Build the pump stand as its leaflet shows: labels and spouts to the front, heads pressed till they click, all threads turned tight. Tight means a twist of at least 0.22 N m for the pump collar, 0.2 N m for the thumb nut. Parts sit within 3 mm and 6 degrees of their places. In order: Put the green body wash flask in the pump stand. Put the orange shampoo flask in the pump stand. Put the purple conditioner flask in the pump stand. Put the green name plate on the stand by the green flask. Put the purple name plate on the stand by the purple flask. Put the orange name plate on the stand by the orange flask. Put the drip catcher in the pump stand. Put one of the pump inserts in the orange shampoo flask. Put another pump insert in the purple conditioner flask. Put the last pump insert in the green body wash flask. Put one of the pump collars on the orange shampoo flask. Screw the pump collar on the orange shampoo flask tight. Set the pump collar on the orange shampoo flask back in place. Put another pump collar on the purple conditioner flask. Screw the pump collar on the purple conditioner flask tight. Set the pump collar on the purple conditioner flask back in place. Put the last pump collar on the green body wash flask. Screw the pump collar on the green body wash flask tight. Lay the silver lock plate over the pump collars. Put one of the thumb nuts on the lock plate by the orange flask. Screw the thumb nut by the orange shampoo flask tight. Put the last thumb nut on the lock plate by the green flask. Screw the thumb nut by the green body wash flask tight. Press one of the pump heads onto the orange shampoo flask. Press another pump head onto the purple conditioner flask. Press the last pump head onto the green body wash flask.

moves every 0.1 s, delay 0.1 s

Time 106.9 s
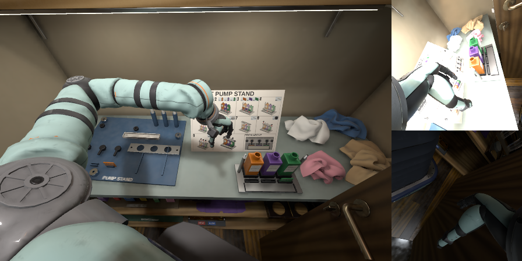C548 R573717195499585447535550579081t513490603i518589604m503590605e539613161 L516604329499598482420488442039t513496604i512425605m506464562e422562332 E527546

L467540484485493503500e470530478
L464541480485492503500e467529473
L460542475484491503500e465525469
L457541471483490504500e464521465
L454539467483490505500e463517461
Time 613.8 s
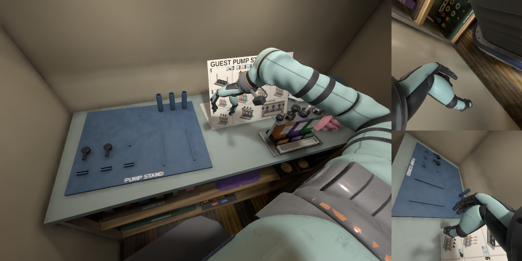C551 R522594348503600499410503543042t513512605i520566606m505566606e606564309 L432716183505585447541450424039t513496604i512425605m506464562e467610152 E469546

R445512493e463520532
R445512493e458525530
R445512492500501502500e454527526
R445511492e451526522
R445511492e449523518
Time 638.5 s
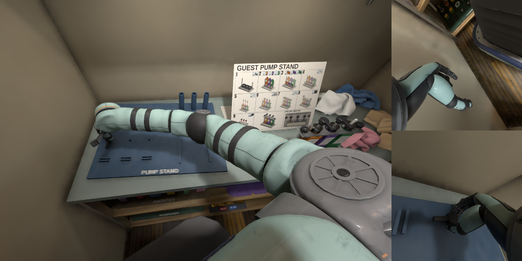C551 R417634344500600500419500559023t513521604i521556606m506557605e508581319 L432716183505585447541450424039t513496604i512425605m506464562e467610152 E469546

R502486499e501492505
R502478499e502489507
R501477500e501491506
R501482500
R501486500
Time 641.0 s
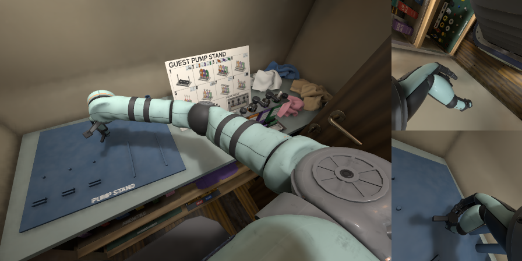C551 R417623344500600500419500559023t514521604i520556606m505556605e510576323 L432716183505585447541450424039t513496604i512425605m506464562e468610153 E469546

hold
R501489500
R501477499
R501463499
R501452499
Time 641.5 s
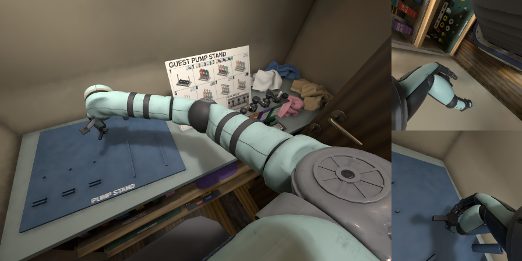C551 R417614344500600500419500559023t514521604i520556606m505556605e510573324 L432716183505585447541450424039t513496604i512425605m506464562e467610152 E469546

R502446500t502522493i498487496
R503444500t502525491i498486495m500490496
R508444503t502528489i498484494m500488495
R515447507500499500500t503529489
R527456514500498500500
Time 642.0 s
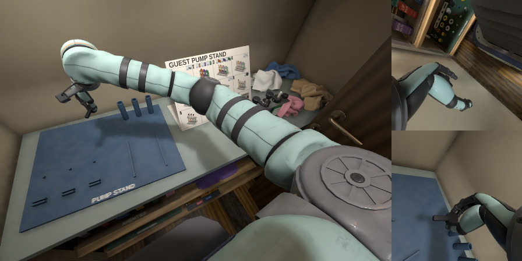C551 R420585346500600501419500558022t514521604i521556605m505556605e511559329 L432716183505585447541450424039t513496604i512425605m506464562e467610152 E469546

R538467520500497500500
R546481523499497500500
R550491525499497499500
R551497526499496499500
R550500526499496499500
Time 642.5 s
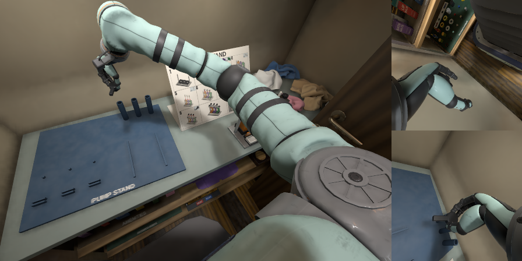C551 R443575358500600500415500553022t514521604i521556605m505556605e532558337 L432716183505585447541450424039t513496604i512425605m506464562e467610152 E469546

R550501526500497500500
R551501525500497500500
R552501524499496499500
R552500523499496499500
R552500521500497499500
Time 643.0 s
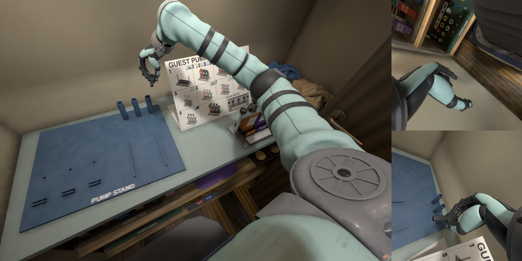C551 R471576372500600500412500547022t514521604i521556605m505556605e555560338 L432716183505585447541450424039t513496604i512425605m506464562e467610152 E469546

R552500519500497499500
R552500517499497500500
R553500515499497500500
R554500513500496499500
R554500511500496499500
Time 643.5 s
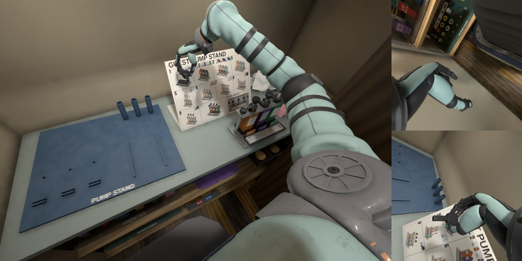C551 R500577382500600500409500541022t514521604i521556605m505556605e575559332 L432716183505585447541450424039t513496604i512425605m506464562e467610152 E469546

R554499509500497499500
R554499507499497499500
R555499505499496499500
R555500503500496500500
R555500501500497500500
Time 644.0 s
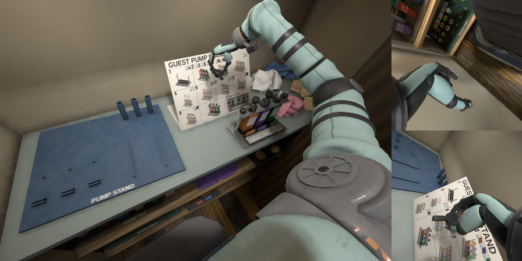C551 R530577386499600500406500535022t514521604i521556605m505556605e592556324 L432716183505585447541450424039t513496604i512425605m506464562e467610152 E469546

R555500499499497499500e522495483
R555499497499497499500e519494485
R555499497499497499500e518494483
R555500496500497499500
R555501496500496499500
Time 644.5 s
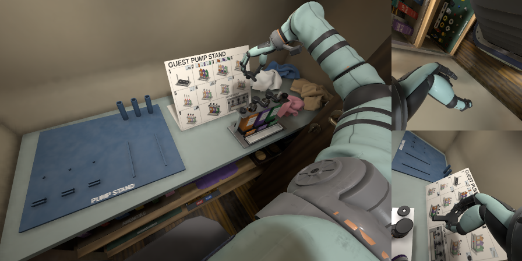C551 R561578385499600500404499529022t514521604i521556605m505556605e603553314 L432716183505585447541450424039t513496604i512425605m506464562e467610152 E469546

R555501496499496499500
R554502496499497498500
R550505496499497498500
R544509497499497499500
R530512498
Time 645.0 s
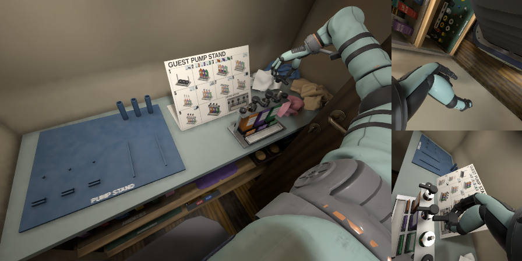C551 R589580384499600499403500523022t514521604i521556605m505556605e605551312 L431716183505585447541450424039t513496604i512425605m506464562e466610152 E469546

R516512498
R506509498t501526491i497485495m499490496
R501504499t501520493i497488496m500492497
R499501499
hold
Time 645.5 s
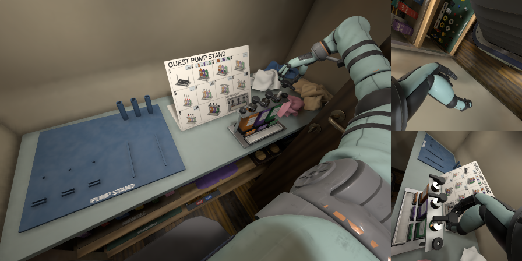C551 R593585383500600499403500522023t513520604i520556605m506556605e605553312 L431716183505585447541450424039t513496604i512425605m506464562e466610152 E469546

hold
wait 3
R498498499
hold
hold
hold
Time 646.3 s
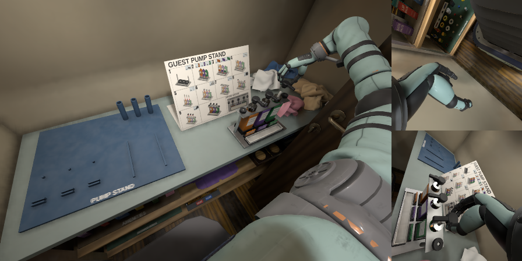C551 R593585383500600499403501522023t513520604i520556605m506556605e605553312 L431716183505585447541450424039t513496604i512425605m506464562e466610152 E469546

R498505498499500499500
R497511498
R498511498
R499509499
R499508499
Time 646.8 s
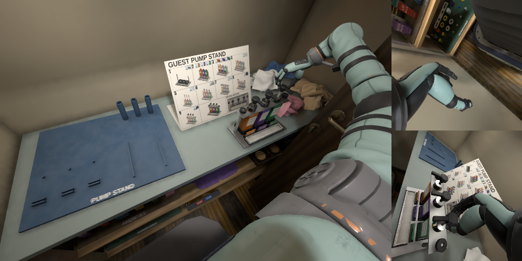C551 R592590383501600498403502522023t513520604i520556605m506556605e606556311 L431716183505585447541450424039t513496604i512425605m506464562e466610152 E469546

R499507499
R499508499t502523493
R500509499t502526492i498487496m499491497
R500508500t503528490i498485495m499489496
Rt504529489
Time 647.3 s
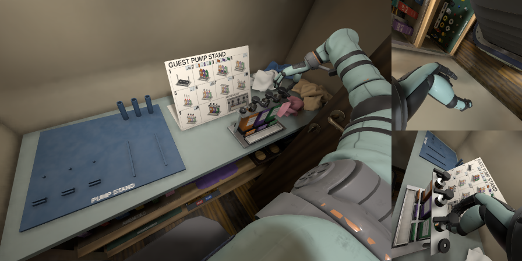C551 R593592384501600498403501523022t512520604i519555605m505555604e606558312 L432716183505585447541450424039t513496604i512425605m506464562e467610153 E469546

R500503500
R500500500t504529489
hold
hold
hold
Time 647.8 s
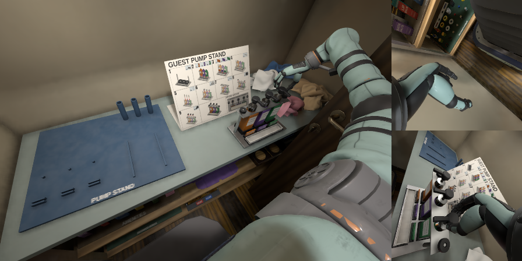C551 R593592383501600498403502522022t512521604i520555605m505556605e606557311 L432716183505585447541450424039t513496604i512425605m506464562e467610153 E469546

R499497500
R499494500
Rt504526491i498486495m500489496
R499496499t503520494i499488496m500492497
hold
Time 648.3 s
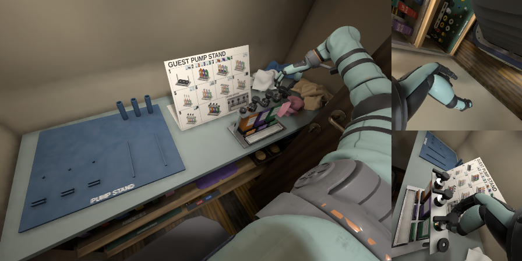C551 R592591383501600498403502522023t513521604i520556605m505556605e606556311 L431715183505585447541450424039t513496604i512425605m506464562e466610152 E469546

hold
hold
R499496499t503524492i498487496m500490496
Rt503522493i498488496m500491497
hold
Rt503525492i497486496m500490496
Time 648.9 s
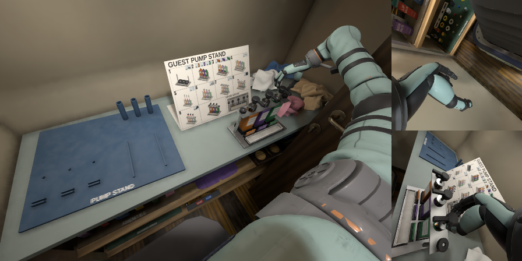C551 R592591383501600498403502522023t513521604i521555605m505556605e605556311 L431716183505585447541450424039t513496604i512425605m506464562e466610152 E469546

Rt503528490i497485495m500488495
Rt503529489i497484494
R499496499
R499491499
R499485498
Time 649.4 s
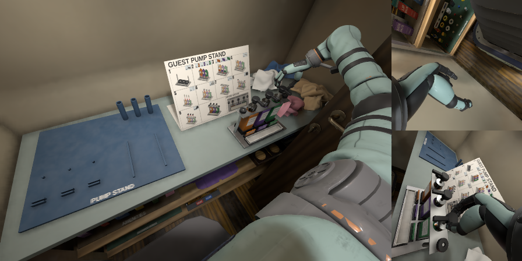C551 R592589383501600498403502522022t513521604i520556605m506556605e605556311 L431716183505585447541450424039t513496604i512425605m506464562e466610152 E469546

R499486498t503526491i498485495m499489495
R499488499t503521494i499488497m499492497
R500492500
R500495499i498488496
hold
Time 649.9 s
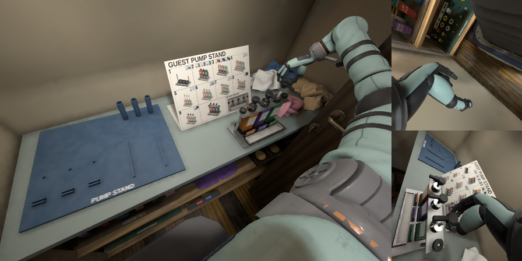C551 R593584383501600498403502522023t514521604i520556606m505556605e605553312 L432716183505585447541450424039t513496604i512425605m506464562e466610152 E469546

hold
R499498499
hold
R499499499
R500502500499499500500
R500506500499498499500
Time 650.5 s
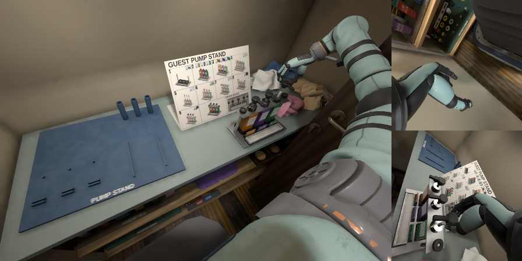C551 R593585383501600497402502522023t514521604i519556606m505556605e605553312 L431716183505585447541450424039t513496604i512425605m506464562e466610152 E469546

R499510500t501521493
R499510499
R500508499
R500507499
R499507499
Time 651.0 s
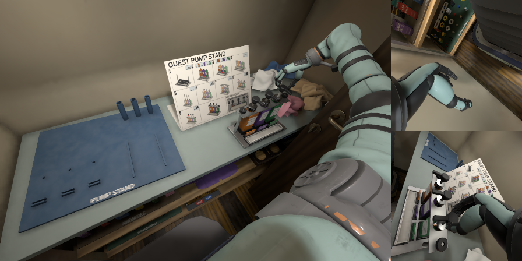C551 R593591383502600497402502521023t513521604i519556606m505556605e604556312 L431716183505585447541450424039t513496604i512425605m506464562e466610152 E469546

R499507499
R500508499t501523492i499486496m500490496
R500510500t502526491m500489496
Rt502529489i498484495m500488496
Rt503529489
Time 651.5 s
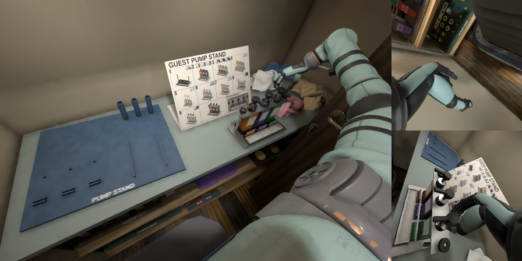C551 R593593384502600497402502521022t512521604i521555605m505556605e605558313 L432716183505585447541450424039t513496604i512425605m506464562e467610153 E469546

R500500500m499488495
R500497500
R500497500
R499497499
Rt503522493i498487496m500491496
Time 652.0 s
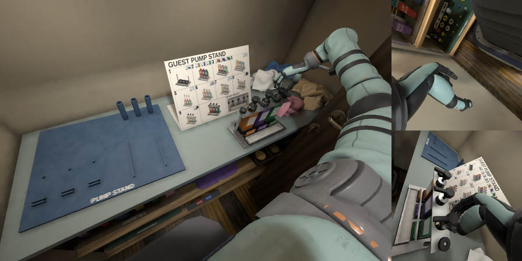C551 R593593383502600497402503521022t512521604i520556606m505556605e605557312 L432716183505585447541450424039t513496604i512425605m506464562e466610152 E469546

Rt503520494i498488496m500492497
hold
hold
R499495499
R499493499500501500500
hold
